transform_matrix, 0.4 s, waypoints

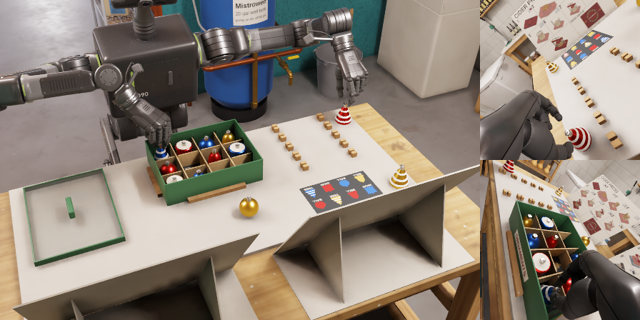R 399 -63 955, 5 5 -100, 70 71 7, 1, tips 15 35 124, 16 57 125, 7 45 63, -10 43 56, -22 42 51. L 406 500 964, 4 0 -100, -100 0 -4, 23, tips 15 -20 124, 15 -73 125, 6 -43 74, -10 -40 66, -22 -39 60. Base. Camera 1575 -297 1852, -72 28 -63, 37 93 -1
right matrix: -0.708 0.704 0.046 0.399 0.706 0.707 0.048 -0.063 0.001 0.066 -0.998 0.955; gripper: 0.001; thumb: 0.015 0.035 0.124; index: 0.016 0.057 0.125; middle: 0.007 0.045 0.063; ring: -0.010 0.043 0.056; little: -0.022 0.042 0.051
left matrix: 0.003 -0.999 0.044 0.406 -1.000 -0.003 -0.001 0.500 0.001 -0.044 -0.999 0.964; gripper: 0.023; thumb: 0.015 -0.020 0.124; index: 0.015 -0.073 0.125; middle: 0.006 -0.043 0.074; ring: -0.010 -0.040 0.066; little: -0.022 -0.039 0.060
base: 0.000 0.000 0.000

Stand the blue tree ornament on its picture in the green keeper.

right matrix: -0.708 0.705 0.046 0.400 0.706 0.706 0.048 -0.063 0.001 0.066 -0.998 0.947; gripper: 0.000; thumb: 0.016 0.042 0.122; index: 0.017 0.051 0.122; ring: -0.011 0.043 0.056; little: -0.021 0.041 0.051
left matrix: 0.003 -0.999 0.044 0.406 -1.000 -0.003 -0.001 0.499 0.001 -0.044 -0.999 0.963; middle: 0.006 -0.044 0.074; ring: -0.010 -0.041 0.066; little: -0.021 -0.039 0.060
base: 0.000 0.001 0.000
